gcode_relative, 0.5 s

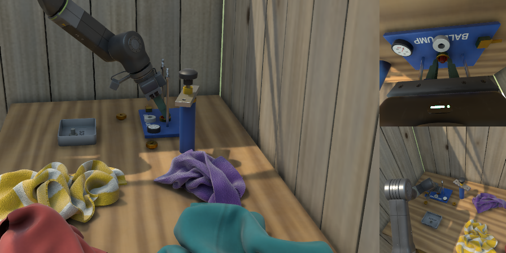R 716 166 41, 47 1 -88, -2 100 0, 23. Base. Camera 549 -1298 575, 15 92 -37, 99 -16 2

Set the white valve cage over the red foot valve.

G91 G1 X-1.1 Y0.3 Z10.8 A0.0 B0.0 C0.0 S26.6
